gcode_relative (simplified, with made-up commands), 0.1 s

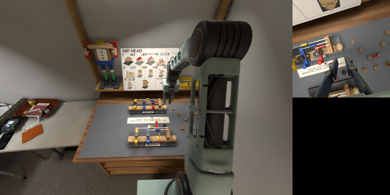R 565 -29 1021, 9 -1 -100, -1 -100 1, 25. Base. Camera 3 133 1587, 73 -2 -68, -2 -100 0

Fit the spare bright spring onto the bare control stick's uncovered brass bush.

G91 G1 X-5.8 Y20.5 Z-9.5 A0.2 B1.0 C0.0 S24.8
